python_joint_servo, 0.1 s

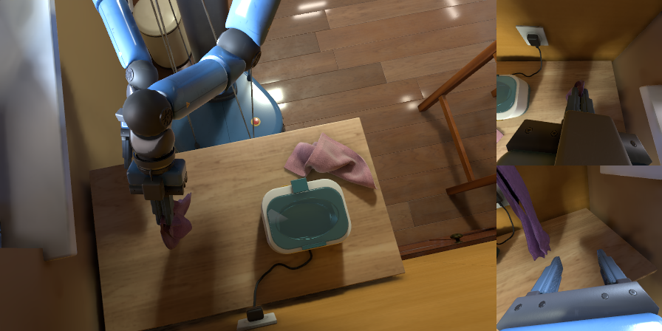R joints -13 -34 124 -46 -37 -128, 418 -236 273, 87 -24 -42, -26 -96 0, 66. L joints -43 34 98 -20 -93 23, 586 -158 462, 65 -15 -74, -22 -98 0, 6. Torso joints 833. Base. Camera 678 -6 1151, -23 4 -97, 20 98 0
right.servo_j([-0.228, -0.591, 2.158, -0.799, -0.645, -2.232])
right.gripper.move(0.066)
left.servo_j([-0.756, 0.589, 1.702, -0.347, -1.627, 0.394])
left.gripper.move(0.006)
torso.move(0.833)
base.move(0.000, 0.000, 0.000)

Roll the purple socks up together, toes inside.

left.servo_j([-0.772, 0.682, 1.623, -0.344, -1.630, 0.382])
left.gripper.move(0.003)
